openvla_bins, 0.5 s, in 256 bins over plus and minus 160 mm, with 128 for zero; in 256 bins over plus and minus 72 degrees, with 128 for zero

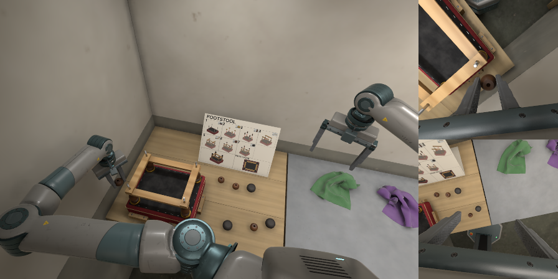R 433 60 828, -3 65 76, 82 45 -35, 128. L -405 190 1053, -3 64 77, -71 52 -47, 36. Base. Camera 1176, 3 -64 -76

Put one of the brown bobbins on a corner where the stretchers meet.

128 128 128 128 128 128 255 140 117 116 128 128 128 0 128 128 128
